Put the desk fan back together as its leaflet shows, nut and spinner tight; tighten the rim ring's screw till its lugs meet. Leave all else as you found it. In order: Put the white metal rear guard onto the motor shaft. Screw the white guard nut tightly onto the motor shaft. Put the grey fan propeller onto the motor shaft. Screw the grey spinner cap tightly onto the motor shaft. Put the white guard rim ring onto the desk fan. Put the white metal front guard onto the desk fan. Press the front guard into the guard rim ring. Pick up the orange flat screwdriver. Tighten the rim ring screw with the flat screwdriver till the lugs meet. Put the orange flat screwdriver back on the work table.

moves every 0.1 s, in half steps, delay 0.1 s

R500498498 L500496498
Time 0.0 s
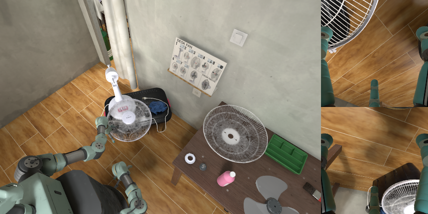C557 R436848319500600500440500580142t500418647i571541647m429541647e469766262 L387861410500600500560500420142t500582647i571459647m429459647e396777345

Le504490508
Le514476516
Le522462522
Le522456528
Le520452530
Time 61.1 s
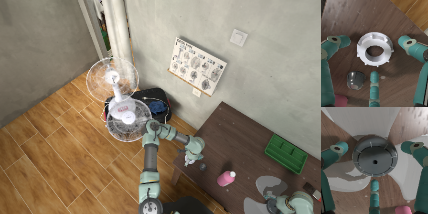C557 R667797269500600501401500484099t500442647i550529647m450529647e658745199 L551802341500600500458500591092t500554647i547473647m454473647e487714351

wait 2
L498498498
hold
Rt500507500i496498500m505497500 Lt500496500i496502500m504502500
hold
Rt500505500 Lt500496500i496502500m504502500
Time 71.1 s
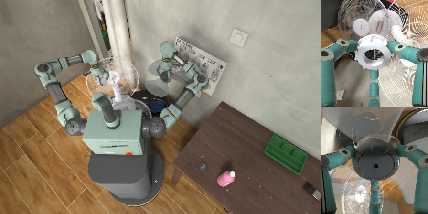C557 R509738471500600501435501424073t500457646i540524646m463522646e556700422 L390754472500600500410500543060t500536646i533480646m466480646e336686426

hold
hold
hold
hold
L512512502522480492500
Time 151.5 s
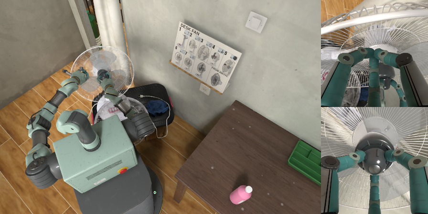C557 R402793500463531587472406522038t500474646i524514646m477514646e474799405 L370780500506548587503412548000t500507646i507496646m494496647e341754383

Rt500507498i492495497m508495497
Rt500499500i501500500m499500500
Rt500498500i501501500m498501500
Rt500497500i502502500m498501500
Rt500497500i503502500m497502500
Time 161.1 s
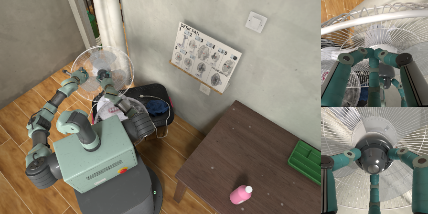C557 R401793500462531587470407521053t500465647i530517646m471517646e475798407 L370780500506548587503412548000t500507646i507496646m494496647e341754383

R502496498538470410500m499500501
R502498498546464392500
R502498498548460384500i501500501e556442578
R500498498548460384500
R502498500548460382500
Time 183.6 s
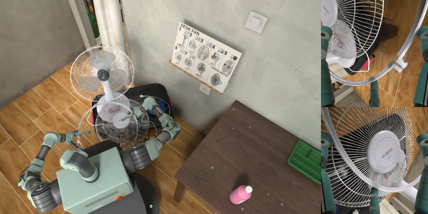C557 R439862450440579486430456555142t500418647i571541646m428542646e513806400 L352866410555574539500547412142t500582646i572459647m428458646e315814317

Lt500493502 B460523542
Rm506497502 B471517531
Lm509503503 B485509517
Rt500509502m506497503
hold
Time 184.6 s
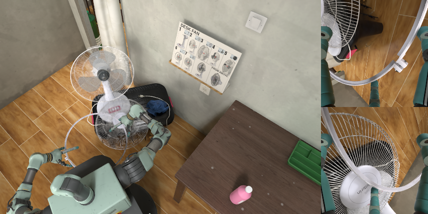C557 R424863435441579481425456549142t500418646i571541646m428542646e503806392 L342867387551574544508546412142t500583646i572459647m429459646e314814292

Rm507496503
Lt500492503
Rm508496503
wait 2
R486464498510500514500 L508454506514500508500m510503504
R482430502524498524500 L506414508528498516500
R480404506534498530500 L504382508538498524500t500491503
R480398508538498534500 L504374508542496526500
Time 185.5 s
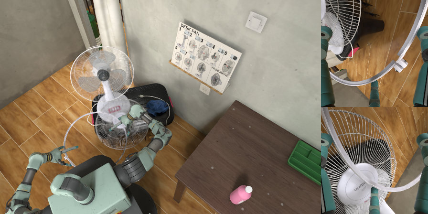C557 R423857437437576487427447544142t500418646i571541646m428541647e508804391 L341859388546574550505553416142t500582647i572459647m428459646e310812287

R478396510538496534500 L502374508542498526500
R476398512538496536500 L502376510542498526500t500492502m511503504
R474396516536496536500 L502376512542498526500e492494482
R472396518536496536500 L502376514542498528500e496498490
R468390524536496534500 L498372516542498526500m512504504e496496500
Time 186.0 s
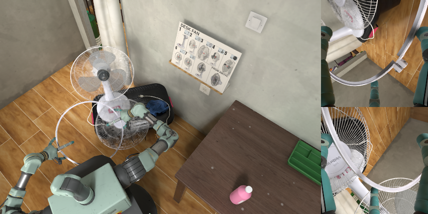C557 R420836441422562504441423524142t500418647i571541646m428541646e515803387 L339834390529565570493574434142t500582646i572459647m428459646e306809281

R464386528536496534500 L494370520540498526500e494490510
R462380532536496534500t500511503m509497502 L492368526540498526500
R460378534536496534500 L490368528540498526500m513504504
R458378538536496534500m509497503 L490370530540500526500
R456378538536494532500 L488370530538500526500t500492503
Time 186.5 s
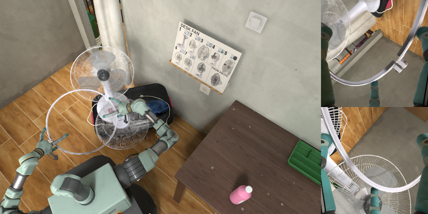C557 R414813449410541516458409500142t500418646i571541646m429541646e511805388 L335808395514549586477586455142t500582646i572459647m428459646e304806284

R456378540536494532500t500511504e434518526 L488372532538500526500
R458384538534494532500 L490380530536500524500
R468416526524496524500t500511504m510496504 L496414522528502518500
R478450510 L502450512m514504504
hold
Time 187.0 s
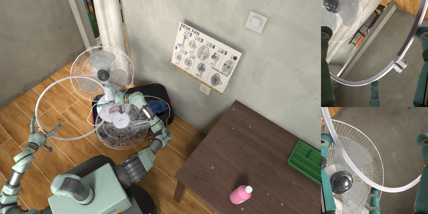C557 R407791457404521520475406478142t500418647i571541646m428541646e502806393 L330785401505529595462589475142t500582646i572459647m428459646e303803289

hold
hold
hold
Lm514503505 B502499498
B510494489
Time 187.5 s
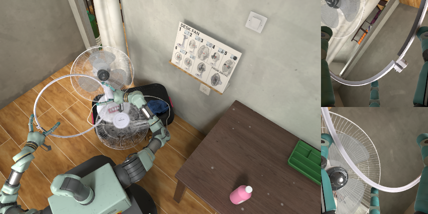C557 R407790458404519521476406477142t500418647i571541646m429541646e501806393 L330784401505528596461589476142t500582646i572459647m428459646e303803289

Rm510496504 B522485475
B535477461
B543471452
B547468447
B547468448
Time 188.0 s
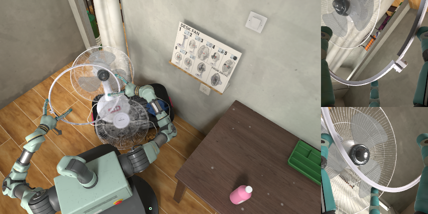C557 R432791482408519535473406481142t500418647i571541646m429541647e516806403 L348784437519528594458589482142t500582647i572459647m428459647e306803329

Lm515504504 B542471453
B533477462
B522486475
Rt500511503
hold
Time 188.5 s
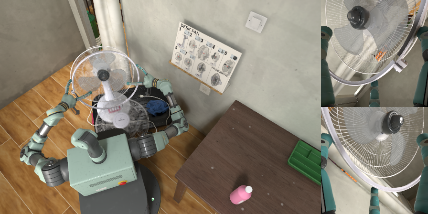C557 R457791498413519545471406484142t500418647i571541646m429541647e530806410 L368784463530528591456589487142t500582646i572459647m429459646e312803360

hold
hold
hold
hold
hold
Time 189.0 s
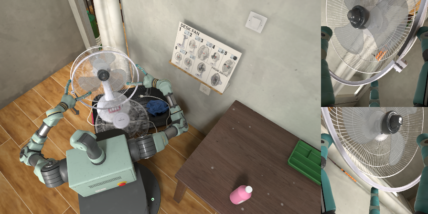C557 R456790497413519545471406484142t500418646i571541646m429541647e530806410 L367784462530528591456589487142t500582646i572459647m429459646e312803361

Lt500491503m515503505
Rm510495503
hold
Lm515504505
Rt500511504
hold
R488496498m510496504 L508500504
R478498510 L500504516
R468502526 L490508532
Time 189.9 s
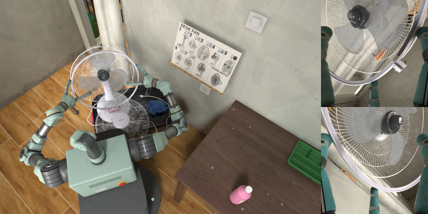C557 R456790497413519545471406484142t500417646i571541646m429541646e529806411 L366784463530528591456589487142t500582647i572459647m429459647e312803361

R462504536 L484510542
R460506540 L482510546t500492503
R464506536 L486510542m515505504
R470506532 L492510538
R472506530 L496510534500504498500
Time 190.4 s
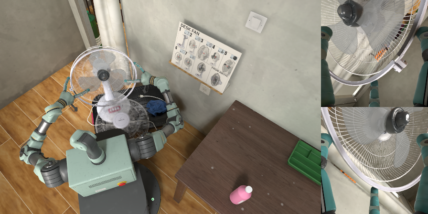C557 R451792506413519545471406484142t500417646i571541646m429541647e521806417 L361786471530528591457589487142t500582647i572459647m429459647e312801363

R476506526 L498510532
R478502516 L502506522
R484500506 Lt500492503
hold
hold
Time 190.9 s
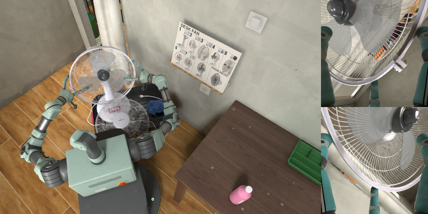C557 R448794510413519545471406484142t500417646i571541646m429541647e518805420 L359788476530528591457589487142t500582647i572459647m429459646e313801365

Rm509496504
R488496498 L510500502
R486498502 L510500506
R486498506 L510502510t500492502m514504505
R486500506 L510502510t500493502
R486500506m509497503 L508502510498504498500
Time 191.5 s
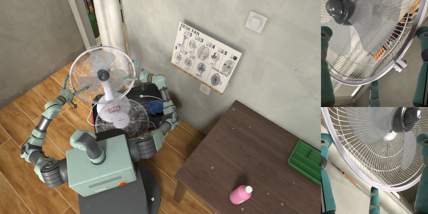C557 R448794512413519545471406483142t500418647i571541646m429541647e516805421 L359788477530528591457589487142t500582647i572459647m429459647e313800365

R486498506 L508502510
R484498506 L508502510
R486498504 L508502510500504500500
R486498504m509497502 L508500508
R486498502 L508502506
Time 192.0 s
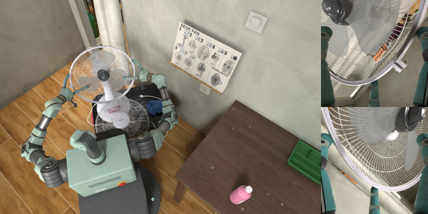C557 R447795514413519545471406484142t500418647i571541646m429541647e514804422 L358789479530528591457589486142t500582647i572459647m429459647e314800367

R486498502 L508502506
R486498502 L508502508
R500498498500500500500 L500498498500500500500
Rt500510503
Lm514506504
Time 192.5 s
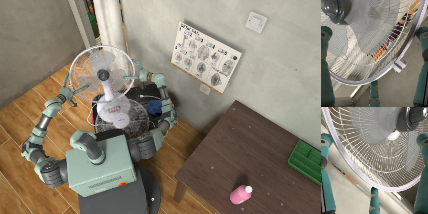C557 R447795515413520545470406485142t500419647i571541646m430542646e514804422 L358789480529529591457589486142t500581647i572459647m430458647e314800367

Rt500507502m507496503 Lt500495502
Rt500506502 Lt500496502m511506503
Rt500505502m506495503 Lt500497501m509505503
Rt500504501m505495503
R494496498t500504501 L506500500t500498501m508504503
R494498498t500503501m504496502 Lt500498501m507504502
R494498500t500503501 L504500502
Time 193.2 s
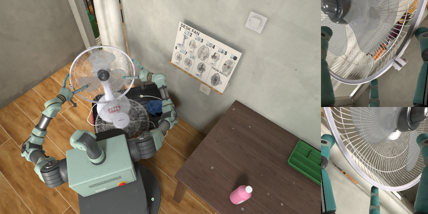C557 R448795515413520545470406484142t500420647i571541646m431540647e514804422 L357789479529528592457589486142t500581647i572459647m432460648e314800367

Rt500502501m504497502 Lt500498500m506503502
Rm503497502 Lt500499500
Rt500502500 L504502502m505503502
Rt500501500m503498501 Lt500499500m505502502
Rm502498500 Lm504502502
Lt500499500
Rt500501501m502499501 Lm504502502
R496498500m502499501 L502500500m503502502
R500498500m502499501 L498500498t500499501m503502501
R504498502 L494498496
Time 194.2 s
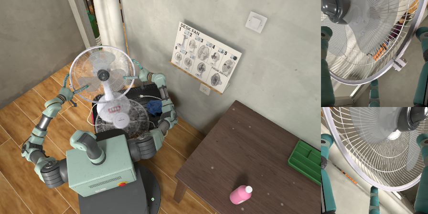C557 R447795515413520545470406484142t500419647i571541646m430540647e514804423 L357789480529528592457589486142t500581647i572459647m430460648e314800367

R508498504m501500500 L490498494t500498501
R514498506 L484498492t500499501m502501501
R520496506t500499499m499501499 L480496490t500501500m500499500
R522496506t500498499m498502499 L478496488t500502499m497498499
R518496504 Lm496498499
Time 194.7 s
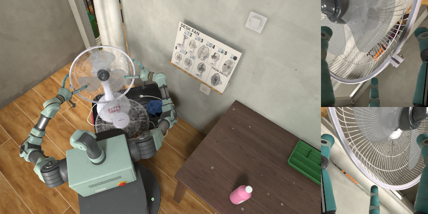C557 R450795516413519545471406484142t500420647i571541646m431540647e514803423 L355789479529529591457589486142t500581648i572459647m433461648e312799365

Lm497499499
Rm499500500
hold
hold
R522486466 L506486458
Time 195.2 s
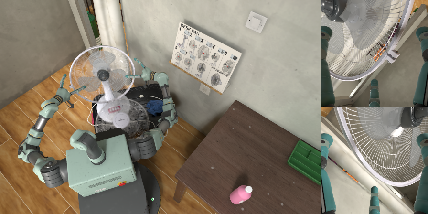C557 R452795517413519545471406484142t500418647i571541646m429541647e514802424 L353789478530529591457589486142t500582647i572459647m429459647e311798364

R542480436498500500500 L512482422498500500500
R556496412490500496500 L518502400488502494500
R552524408478502490500 L524536404474502490500
R542558416466502486500 L526574422462504484500
R534580424458502484500 L526598436456504482500
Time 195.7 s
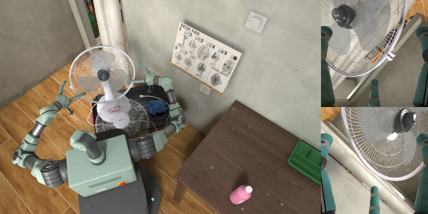C557 R461798502414528544467406494142t500418647i571541646m429541647e531804412 L357793462532537587461589476142t500582647i572459647m429459647e306798354

R530592430456502484500 L524606444454504482500
R528594432454502482500 L526610448452504482500
R526596434454502482500 L524610454452504482500
R526598440454502482500 L524614460452504482500e510516498
R522604446454502482500 L522618470454506482500
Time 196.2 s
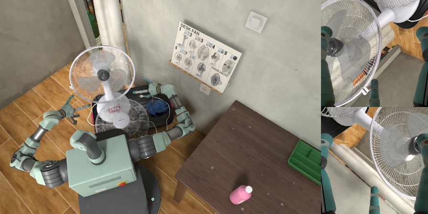C557 R467819488420550533456414525142t500418647i571541646m429541647e541800405 L362817451540559570472581448142t500582647i572459647m429459647e305800351

R518608454454502482500 L522620480456506482500
R514612460454502482500 L520622488456504482500
R510612468454504480500 L520622494456504484500
R508614470454504480500 L520622498456504484500
R508614472456502480500 L520622500458504484500
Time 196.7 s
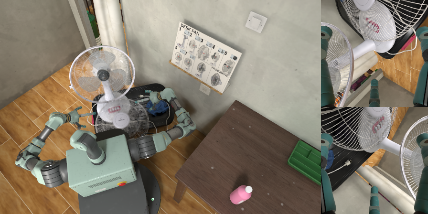C557 R470843480428568514446433551142t500418647i571541646m429541647e539801406 L367843448551572547479564426142t500582647i572459647m429459647e311805355

R508616472456502482500 L518624500458504484500
R508610476458502482500 L518618498460504484500
R504578482470502488500 L514582498472502488500
R502540488484502492500 L508542498
hold
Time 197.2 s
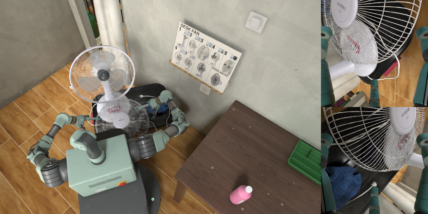C557 R472863475436577496441454567142t500418647i571541646m429541647e531804411 L371865448560575528483546413142t500582647i572459647m429459647e320810363

hold
hold
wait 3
L498496500
hold
hold
